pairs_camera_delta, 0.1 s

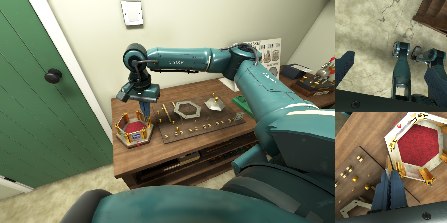R -84 2 480, 2 73 69, -97 -15 18, 2. L -363 161 190, -1 72 69, 87 -33 36, 110. Base. Head -29 43. Camera 481, 0 -73 -69

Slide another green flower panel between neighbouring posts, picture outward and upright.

R: position x=-8 y=+12 z=+12 rotation rx=+0.1 ry=-1.7 rz=-1.3 grip=-2 | L: position x=+0 y=+0 z=+0 | base forward=+0 left=+0 turn_left=+0.0
